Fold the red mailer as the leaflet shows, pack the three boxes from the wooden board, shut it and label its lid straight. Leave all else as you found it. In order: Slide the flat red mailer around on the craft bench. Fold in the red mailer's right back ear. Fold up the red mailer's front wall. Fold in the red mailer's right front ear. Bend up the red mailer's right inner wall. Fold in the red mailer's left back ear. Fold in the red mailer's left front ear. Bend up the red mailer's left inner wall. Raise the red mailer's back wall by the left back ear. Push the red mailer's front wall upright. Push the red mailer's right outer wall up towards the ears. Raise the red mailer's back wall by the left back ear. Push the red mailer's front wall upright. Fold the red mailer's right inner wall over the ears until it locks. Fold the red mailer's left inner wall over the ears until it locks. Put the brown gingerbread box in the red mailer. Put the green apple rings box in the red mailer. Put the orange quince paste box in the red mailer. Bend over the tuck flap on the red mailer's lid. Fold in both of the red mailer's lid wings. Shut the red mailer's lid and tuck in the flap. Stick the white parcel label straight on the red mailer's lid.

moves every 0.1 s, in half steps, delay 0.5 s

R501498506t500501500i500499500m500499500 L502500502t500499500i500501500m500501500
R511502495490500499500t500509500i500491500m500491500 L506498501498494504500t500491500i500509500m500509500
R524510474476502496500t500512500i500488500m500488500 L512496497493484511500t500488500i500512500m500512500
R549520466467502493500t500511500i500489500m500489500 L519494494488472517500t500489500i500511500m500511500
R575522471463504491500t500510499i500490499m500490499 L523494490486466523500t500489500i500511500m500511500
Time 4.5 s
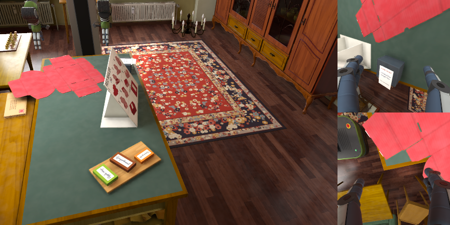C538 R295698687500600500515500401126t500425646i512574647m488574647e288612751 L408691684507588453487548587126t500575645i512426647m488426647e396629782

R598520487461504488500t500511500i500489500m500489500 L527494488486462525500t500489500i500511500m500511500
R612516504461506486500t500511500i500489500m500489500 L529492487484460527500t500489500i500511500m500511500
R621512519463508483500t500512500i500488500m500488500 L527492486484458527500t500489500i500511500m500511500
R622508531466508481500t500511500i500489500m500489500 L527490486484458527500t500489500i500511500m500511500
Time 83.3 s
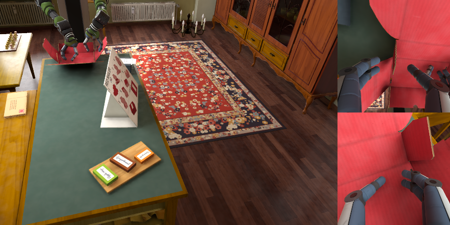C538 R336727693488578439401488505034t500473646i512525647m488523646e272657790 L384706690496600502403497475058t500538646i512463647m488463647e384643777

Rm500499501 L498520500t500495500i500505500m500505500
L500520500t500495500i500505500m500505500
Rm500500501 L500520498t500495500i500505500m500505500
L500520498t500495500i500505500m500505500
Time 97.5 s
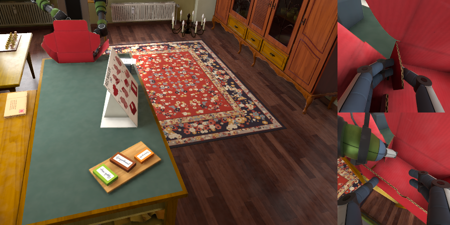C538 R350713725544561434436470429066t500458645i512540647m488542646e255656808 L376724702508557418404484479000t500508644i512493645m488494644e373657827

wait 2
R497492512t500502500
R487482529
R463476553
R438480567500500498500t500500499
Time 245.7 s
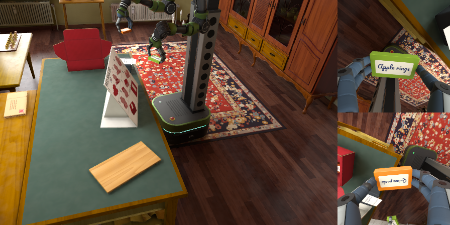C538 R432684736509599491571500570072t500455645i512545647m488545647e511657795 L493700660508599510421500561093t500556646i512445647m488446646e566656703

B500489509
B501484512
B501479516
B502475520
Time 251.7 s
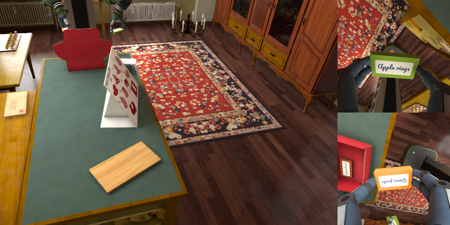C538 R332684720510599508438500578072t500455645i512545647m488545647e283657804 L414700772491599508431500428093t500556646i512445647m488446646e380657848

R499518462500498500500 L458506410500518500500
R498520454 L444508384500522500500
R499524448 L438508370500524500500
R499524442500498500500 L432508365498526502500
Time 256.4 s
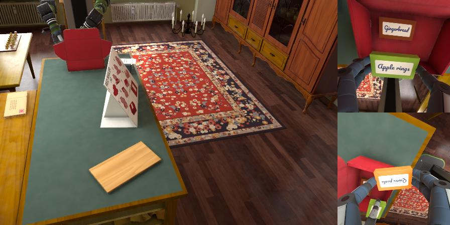C538 R330698684510599508435500576072t500455645i512545647m488545647e292663775 L374704693497599511404500472093t500556646i512445647m488446646e392648780

Re496548474 Le486538477
Re496548474 Le486538477
Re497546472 Le486538477
Re497546472 Le486536475
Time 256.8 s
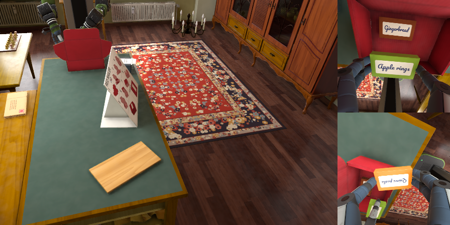C538 R330698684510599508435500576072t500455645i512545647m488545647e293671773 L374703693497599511404500472093t500556646i512445647m488446646e392656780

Re497544472 Le486536475
Re494540473 L502502502e486530475
R502502502e494532475 Le486522477
Re492526479 Le486514479
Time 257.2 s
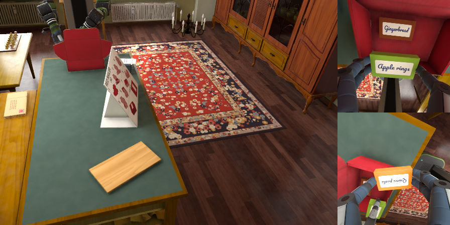C538 R330698684510599508435500576072t500455645i512545647m488545647e294681769 L374703693497599511404500472093t500556646i512445647m488446646e392666778

Re491520483 Le486508481
hold
hold
hold
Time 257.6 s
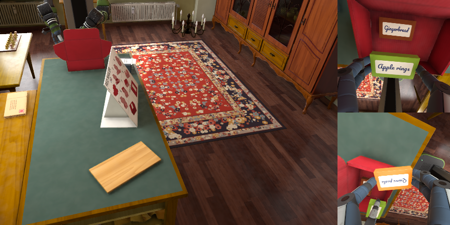C538 R330698684510599508435500576072t500455645i512545647m488545647e295686766 L374703693497599511404500472093t500556646i512445647m488446646e392671777

hold
L502532504
L502562504
L502592504
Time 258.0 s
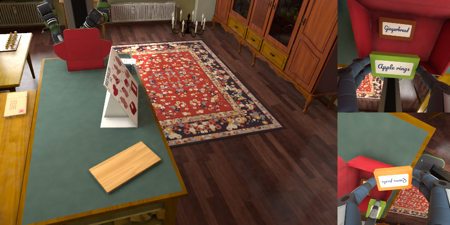C538 R330698684510599508435500576072t500455645i512545647m488545647e296690764 L374704693497599511404500472093t500556646i512445647m488446646e392675776

L502600502
L502592502
L502576502
L502558504
L502544504
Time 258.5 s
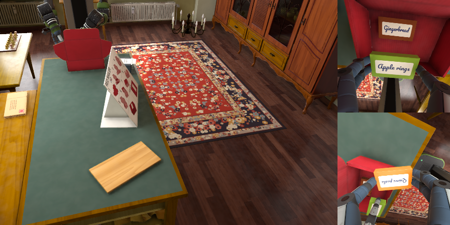C538 R330698684510599508435500576072t500455645i512545647m488545647e296690764 L374707693497599512404500472093t500556646i512445647m488446646e392676776

L502528504
hold
L502506502
hold
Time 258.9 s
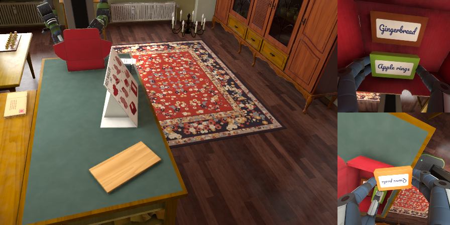C538 R330699684510599508435500576072t500455645i512545647m488545647e296690764 L374722693497599512404500472093t500556646i512445647m488446646e392678779

hold
hold
Lt500495500i500504500m500505500
Lt500499500i500500501m500500501
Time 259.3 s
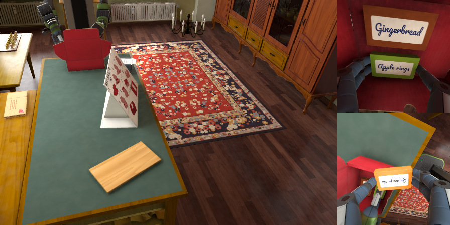C538 R330699684510599508435500576072t500455645i512545647m488545647e296690764 L374727693497599512404500472093t500556646i512445647m488446646e391679780

Lt500501500i500498500m500498500
Lt500502500i500497500m500497500
Lt500504500i500497500m500497500
Lt500506500i500495500m500494500
Lm500495500
Lt500503500m500497500
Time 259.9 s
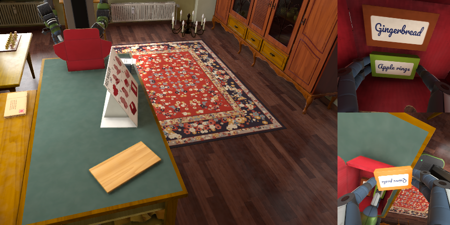C538 R330699684510599508435500576072t500455645i512545647m488545647e296690764 L374727693497599511404500472096t500557645i512444647m488444646e391679780

hold
hold
hold
hold
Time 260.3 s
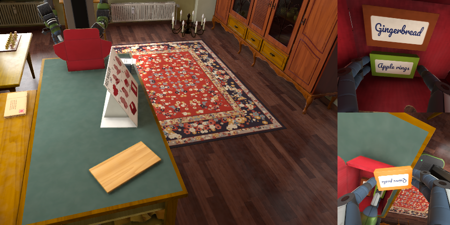C538 R330699684510599508435500576072t500455645i512545647m488545647e296690764 L374727693497599511404500472105t500562645i512440647m488439647e391679780

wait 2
L502488502
L502462502
L502428502
L502396502
L506380503496502500500
L512378501488506499500
L518394500478508498500
L526416498468510495500
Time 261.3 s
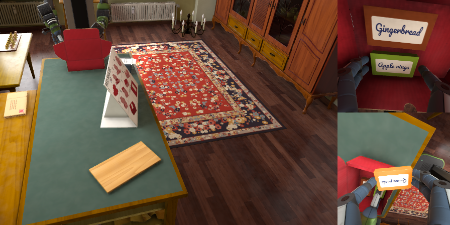C538 R330699684510599508435500576072t500455645i512545647m488545647e296690764 L374725693497599511404500472108t500563645i512438647m488438646e391678779

R514504501500498502500 L530434497462512495500
R533510495500496502500 L532446497458514494500
R557514487500494502500 L535448495456514494500
R580518479500492502500 L537448493454516494500
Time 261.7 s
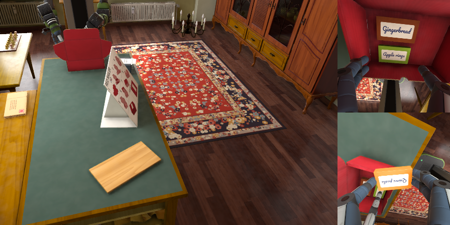C538 R330699684510599508435500576072t500455645i512545647m488545647e296690764 L375706693497600508404499473108t500563645i512438647m488438646e392677777

R591514474498492502500 L537446493452516494500
R591510472498492500500 L537446493450516493500
R587510476 L537446493452516494500
R578514483500500498500 L537448495452514494500
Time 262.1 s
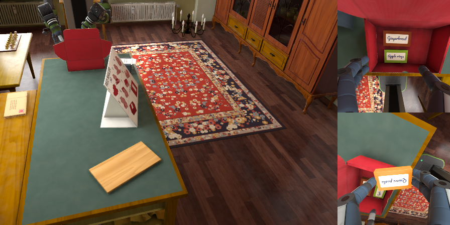C538 R331699684509599508434500575072t500455645i512545647m488545647e296689763 L379696692500600491402498479108t500563645i512438647m488438646e393679780

R563516492 L537450495454514494500
R540512498 L537452493454514494500
L537450493454516494500
L537450493452516494500
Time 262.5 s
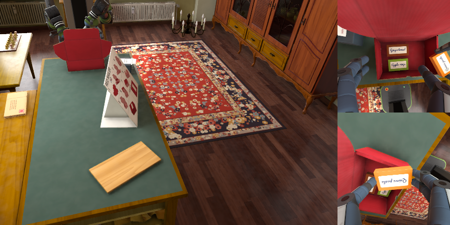C538 R345702679508599509431499572072t500455645i512545647m488545647e303685759 L385686689501593463401497489108t500563645i512438647m488438646e396683786

L537448493452516494500
L537448491450514493500
L539450492452514494500
L539450492452514494500
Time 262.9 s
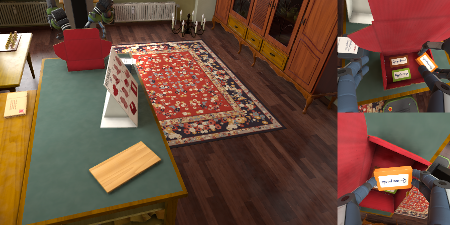C538 R354703677508599509431499572072t500455645i512545647m488545647e306684757 L389679688500582443400498497108t500563645i512438647m488438646e398685790

L539452492452516494500
L539452492452516494500
L537452491454514494500
L535454491456514496500
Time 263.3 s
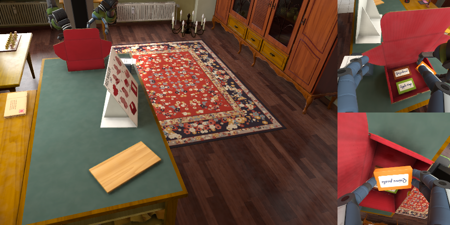C538 R355704677509599509431500572072t500455645i512545647m488545647e307684757 L395669685497563422400503506108t500563645i512438647m488438646e401688795

L529464495464510497500
L518478498
hold
hold
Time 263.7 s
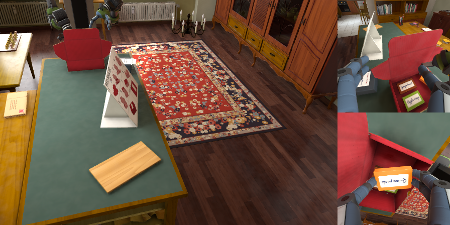C538 R355704677509599509431500572072t500455645i512545647m488545647e307684757 L400662684492544411401508513108t500563645i512438647m488438646e403689798

hold
hold
hold
R502528502500504500500 L495496491t500496500i500502499m500505500
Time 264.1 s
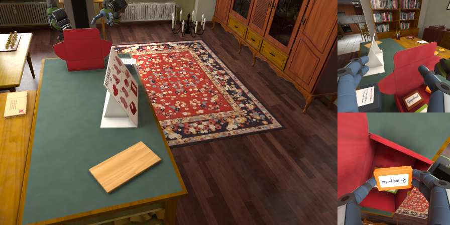C538 R355704677509599509431500572072t500455645i512545647m488545647e307684757 L405654682487525404402513517108t500563645i512438647m488438646e405689799

R502554502500506500500 L486490483t500488500i500510499m500512500
R500574504500508500500 L476484472t500488500i500511499m500512500
R500576502500508500500 L471480465t500488500i500512500m500512500
R498574502498508500500 L467476461t500488500i500513500m500512500
R500572502498508500500 L466474457t500488500i500513500m500512500
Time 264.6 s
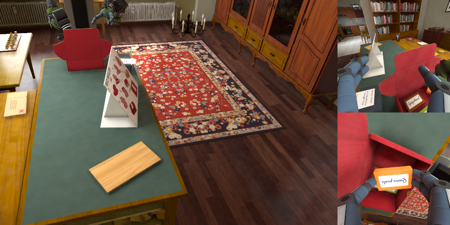C538 R355704677509599509431500572072t500455645i512545647m488545647e307684757 L405654682487524404402513517107t500563645i512439647m488439646e405689799

R500562502 L466474459t500488500i500512500m500512500
R500550502500504500500 L467476461t500488500i500512500m500512500
R500538502 L471478463t500488500i500512500m500512500
R500530502500502500500 L475480468t500488500i500512500m500512500
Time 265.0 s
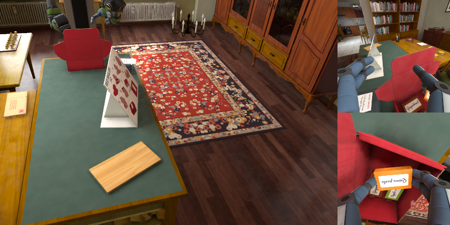C538 R354715677509599509434500575072t500455645i512545647m488545647e305686761 L400651676487524404402513517078t500548646i512453646m488453646e405687794

R502522504 L482486478t500495500i500504500m500504500
Lt500496499i500503500m500503500
Lt500497500i500503500m500503500
R502508504 Lt500496500i500505500m500505500
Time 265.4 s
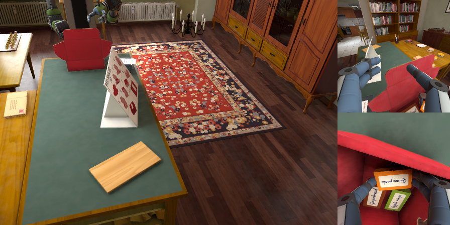C538 R354724677510599508436500577072t500455645i512545647m488545647e304688763 L395647670487525404402513517049t500533646i512467646m488467647e403684789

hold
Lt500497499
Lt500499500
Li500501500
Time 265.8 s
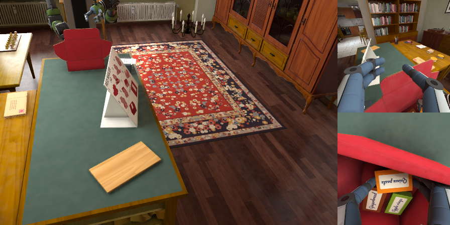C538 R354726677510599508437501578072t500455645i512545647m488545647e303688764 L392645667487524404402513517037t500527645i512473646m488473647e403682786

R500506502497502506500
R498500502491502511500
R496498502486502519500
R494500501482502522500
R494506503484502521500
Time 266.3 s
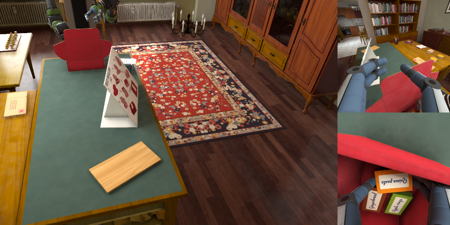C538 R354726677510599508437501578072t500455645i512545647m488545647e303688764 L392645667487524404402513517028t500523645i512477646m488478646e403682786

R494512503489502515500
R498514504
hold
hold
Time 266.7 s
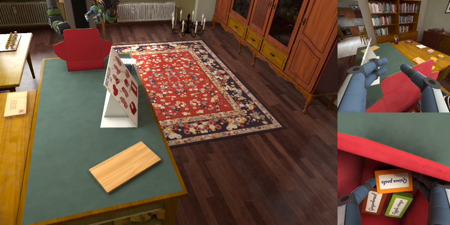C538 R354725677505600503437500578072t500455645i512545647m488545647e304688765 L392645667487524404402513517028t500523645i512478646m488478646e403682786

hold
hold
hold
R500500502498500504500
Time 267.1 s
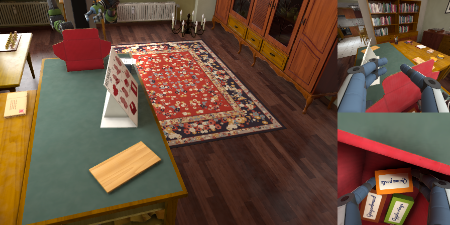C538 R353726677497600497438501579072t500455645i512545647m488545647e305689767 L392645667487524404402513517028t500523645i512478646m488478646e403682786

R502490502495500506500
R500486502489500513500
R500482502484500521500
R498484504478498526500
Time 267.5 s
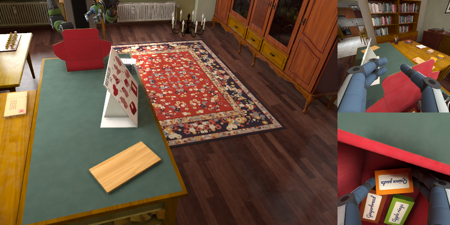C538 R353726677497600497438501579072t500455645i512545647m488545647e305689767 L392645667487524404402513517028t500523645i512478646m488478646e403682786

R498490504477498530500
R498500504482498524500
R500508502
R500514500493500509500
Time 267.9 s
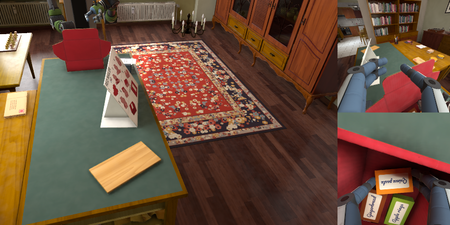C538 R352725676492599492438501578072t500455645i512545647m488545647e306689768 L392645666487524404402513517028t500523645i512478646m488478646e403682786

R502516500
R502518502496500504500
R504516504
R502512504
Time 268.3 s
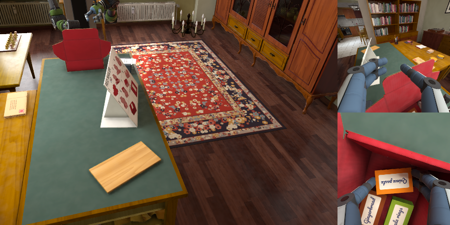C538 R351724676478596482437500578072t500455645i512545647m488545647e307690770 L392645667487524404402513517028t500523645i512478646m488478646e403682786

R502506502498500502500
hold
hold
hold
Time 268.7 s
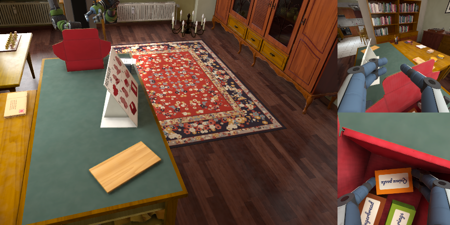C538 R351726676476595480437501578072t500455645i512545647m488545647e307690771 L392645667487524404402513517028t500523645i512478646m488478646e403682786

Rt500508500i500494499m500494499 L498502496
Rt500503500i500498500m500498500 L495502488500502500500
R504502502t500499500i500501500m500501500 L490502481
Rt500498500i500502500m500502500 L488504477
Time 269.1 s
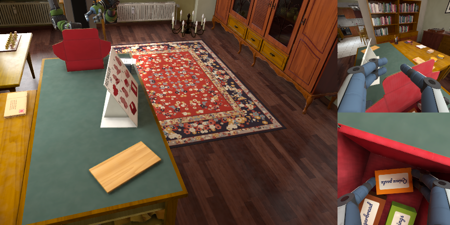C538 R351727676476595479437501578072t500455645i512545647m488545647e307691771 L392645667487524404402513517028t500523645i512478646m488478646e403682786

Rt500497500i500503500m500503500 L486504473
R504498502 L487502471
R508480505500498500500t500498500m500502500 L485502466
R509460509500494500500t500498500m500501500 L483504464
R507436511502488498500t500499500 L483504464
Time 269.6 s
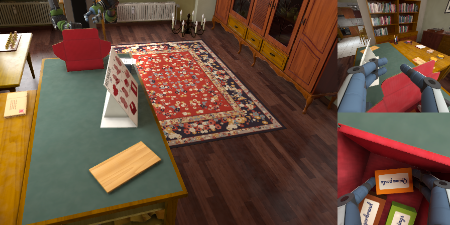C538 R351727676476595479437501578076t500453645i512546647m488546647e307691771 L391645664486525404402513517028t500523645i512478646m488478646e402681784

R503422510504480496500 L483504466
R495410510509472493500 L485504470
R491404511511466491500 L486502473
R489408511511466491500 L488502477
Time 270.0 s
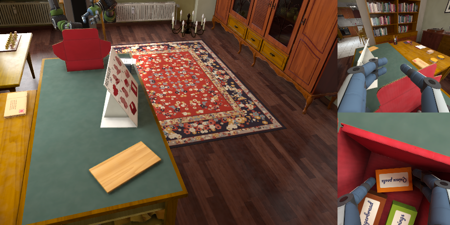C538 R352726676476595479437501578080t500451645i512548647m488548647e308690771 L389646659486525404402513518028t500523645i512478646m488478646e402679782

R489418511509468493500 L490502479
R493444507507478495500 L493502485
hold
hold
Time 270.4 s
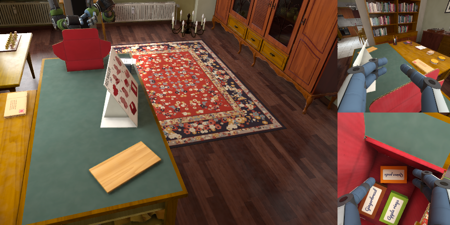C538 R352713678480596479429501570081t500450645i512548647m488548647e308690770 L386646653486524404402513517028t500523645i512478646m488478646e400677778

R502498502
hold
R502500502
R500500502498498500500t500505501i500496500m500496500
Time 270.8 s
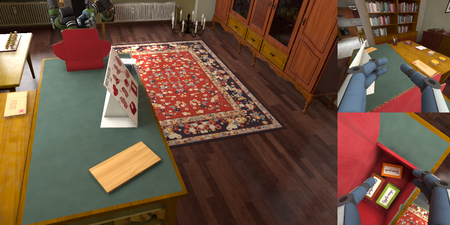C538 R350701679488597481419501558081t500450645i512548647m488548647e307688766 L384646650486524404402513517028t500523645i512478646m488478646e400675776

R494498497492492499500t500513501i500488500m500488500
R487496493484484497500t500513500i500488500
R481492486476474494500t500512500i500488500m500488500
R476490482470468493500t500512500i500488500m500488500 L502502504
R474488480468466493500t500512500i500488500m500488500 L502514504
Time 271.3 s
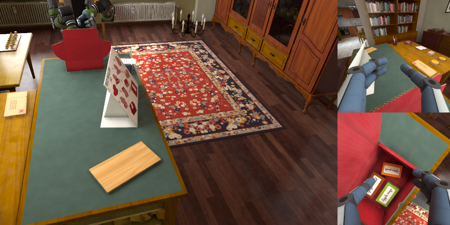C538 R350701679488598482418501557080t500451645i512548647m488548647e307688766 L384646650486524404402513517028t500523645i512478646m488478646e400674776

R470488477467466493500t500511500i500488500m500488500 L501526506
R470488475467466493500t500504499i500497499m500497499 L501538508
R470488475467464493500t500503500i500497500m500497500 L499540512498502498500
R470490475467464493500t500502500i500498500m500498500 L496534518496502498500
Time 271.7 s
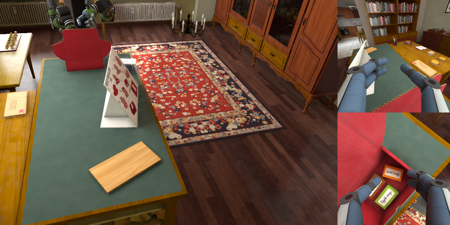C538 R348700677492596473413507549054t500465646i512536647m488536647e305690767 L384646650486524404402513517028t500523645i512478646m488478646e400674776

R470490475467464493500t500506498i500495499m500495499 L496524524494504495500
R470490473467464493500t500501500i500499500m500499500 L493512528495506493500
R470490473467464493500i500499500m500499500 L493506530495506491500
R472490473467464493500 L493502533493506489500
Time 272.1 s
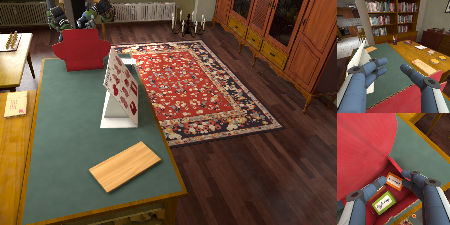C538 R344698673502590456406517530032t500475645i512525646m488525646e299693772 L384650650486524404402513518028t500523645i512478646m488478646e399676777

R472490473467464493500 L491500535491508489500
R472490473467464493500 L490500543489508487500
R472490473467464493500 L487502549485508485500
R472490473467464493500 L485504553484508482500
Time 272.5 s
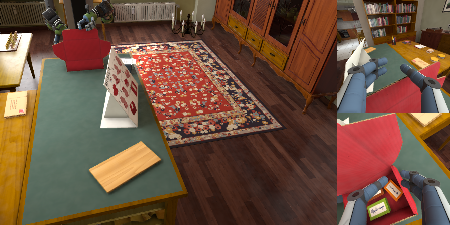C538 R339695668517579441403525505027t500478645i512522646m488523646e292695776 L382654654484522404403517520028t500523645i512478646m488478646e399679781

R474488474465464493500 L485506553480510480500
R474490474465464493500 L486510547476510476500t500501500
R476490474467464493500 L488514543472512471500
R476490472467464493500 L489522537475508470500
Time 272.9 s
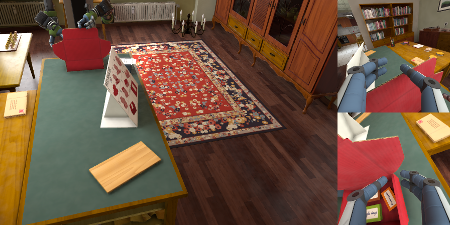C538 R334694663533567433406527481028t500477645i512522646m488522646e288696776 L380653660482518403406525522028t500523645i512478646m488478646e398682785

R478490472467464493500 L491534531481506470500t500503501
R480492472467464493500 L494548524492502475500
R481492470467464493500 L498562518502498478500t500506501
R485494468467464493500 L501572512510494479500t500509502
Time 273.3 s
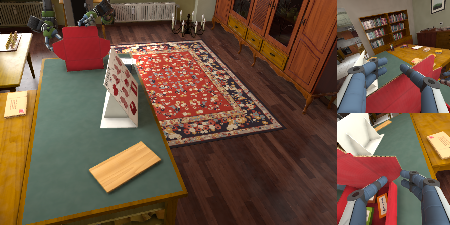C538 R331692659547554430412526461028t500477645i512522646m488522646e286695774 L378653666479510403410536523027t500522645i512478646m488478646e397686790

R487494469467464493500 L499568508514490477500t500510502
R487492471467464493500 L495560510518488474500t500508502
R486490475467464493500 L493554513521486470500
R488490475468466493500 L495548512523486470500
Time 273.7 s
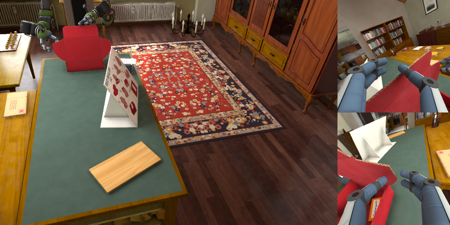C538 R327689654564537433424519438028t500477645i512522646m488522646e282692766 L376656672477503403417552521023t500518644i512478646m488478646e395690797

R492492477472470495500 L497534508523486472500t500503501
R497494484482480496500 L501510506511492487500t500502501
L503482506498502504500t500501500
L505458511484510521500
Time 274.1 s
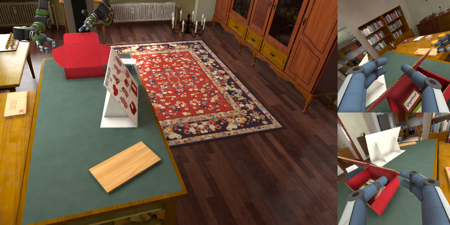C538 R325688649578523441438509422028t500477645i512522646m488522646e280686755 L375666673484514402423561522031t500525646i512478646m488478646e393691800

L506442519477516530500t500499500
L510428539475516534500t500499500
L521428558479516534500
L546458564489514533500t500499500
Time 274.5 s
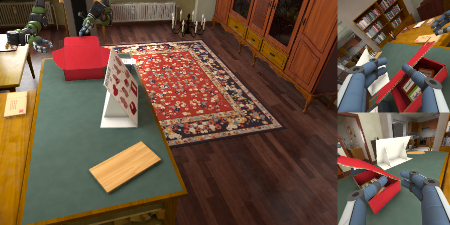C538 R324687646585514449449501414028t500477645i512522646m488522646e278680747 L375670674491523403429567523032t500526646i512478646m488478646e391691799

L575500561499512532500t500498499
L598538543509512531500
L610560526513512531500
L618572507517512532500
